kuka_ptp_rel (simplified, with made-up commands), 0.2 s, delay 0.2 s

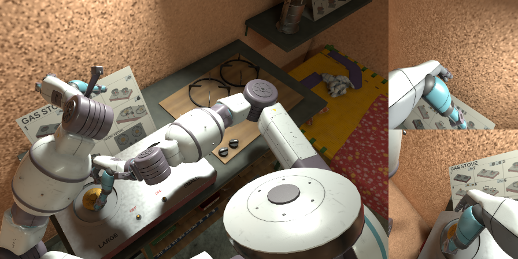R joints 126 10 -84 118 -136 65 -56, 551 360 155, -13 71 -69, 98 18 -1, 65, tips 21 -1 153, 21 116 155, 8 55 93. L joints 113 51 -32 124 42 -107 109, 738 280 412, 70 -38 -61, -55 -83 -11, 119, tips 21 13 152, 30 -130 154, 6 -130 154. Torso joints 290. Camera 64 254 1013, 52 -27 -81, -44 -90 2

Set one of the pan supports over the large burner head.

R: GRIP(107.1)
R: SET_thumb({thumb_x -0.1, thumb_y -7.8, thumb_z -1.0})
R: SET_index({index_x 4.4, index_y 4.9, index_z 0.1})
R: SET_middle({middle_x -2.2, middle_y 63.1, middle_z 37.7})
